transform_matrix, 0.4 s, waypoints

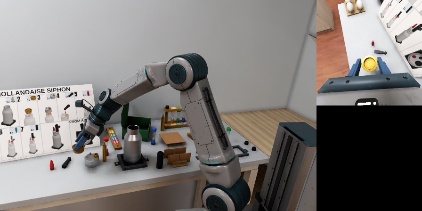R 513 -366 132, 56 -2 -83, -4 -100 0, 49. Base. Camera 406 579 689, -19 -91 -38, -98 18 7
matrix: 0.826 -0.043 0.562 0.513 -0.038 -0.999 -0.021 -0.366 0.562 -0.004 -0.827 0.132; gripper: 0.049
base: 0.000 0.000 0.000

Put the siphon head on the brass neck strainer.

matrix: 0.794 -0.315 0.519 0.383 -0.264 -0.949 -0.173 -0.383 0.547 0.000 -0.837 0.211; gripper: 0.046
